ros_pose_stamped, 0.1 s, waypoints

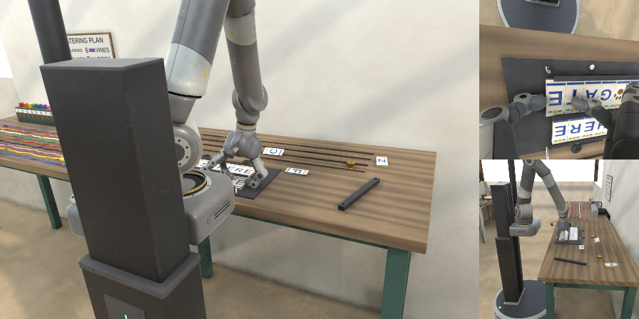R 371 20 874, 0 20 -98, 0 98 20, 41, tips 0 -33 158, 30 121 161, 0 31 160, -30 123 158. Base. Camera -538 -505 1382, 80 46 -38, 47 -88 -6
pose: {position: {x: 0.3713, y: 0.0201, z: 0.8742}, orientation: {x: -0.001, y: 0.995, z: 0.101, w: 0.000}}
gripper: {position: 0.0405}
thumb: {thumb_x: 0.0000, thumb_y: -0.0332, thumb_z: 0.1576}
index: {index_x: 0.0303, index_y: 0.1207, index_z: 0.1606}
middle: {middle_x: 0.0000, middle_y: 0.0306, middle_z: 0.1599}
ring: {ring_x: -0.0303, ring_y: 0.1228, ring_z: 0.1583}
base: {forward: 0.0000, left: 0.0000, turn_left: 0.000}

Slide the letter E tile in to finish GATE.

pose: {position: {x: 0.3716, y: 0.0373, z: 0.8741}, orientation: {x: -0.001, y: 0.995, z: 0.103, w: 0.001}}
gripper: {position: 0.0402}
thumb: {thumb_x: 0.0000, thumb_y: -0.0326, thumb_z: 0.1577}
index: {index_x: 0.0303, index_y: 0.1237, index_z: 0.1576}
middle: {middle_x: 0.0000, middle_y: 0.0306, middle_z: 0.1607}
ring: {ring_x: -0.0303, ring_y: 0.1239, ring_z: 0.1575}
base: {forward: 0.0001, left: 0.0000, turn_left: 0.000}
